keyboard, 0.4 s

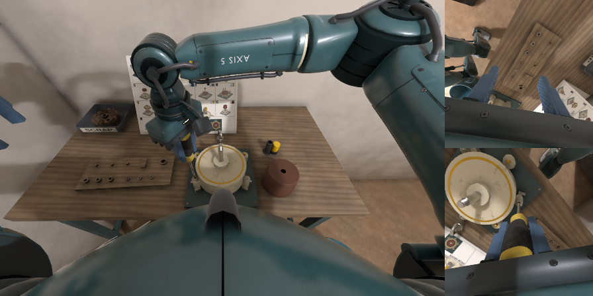R -88 303 242, 3 100 -2, -52 0 -86, 29. L -389 193 206, 0 100 1, -33 -1 94, 62. Base. Head 0 50. Camera 491, 0 77 64, 100 0 0

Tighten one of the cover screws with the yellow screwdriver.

R> d1 w1 i1 e50 x29
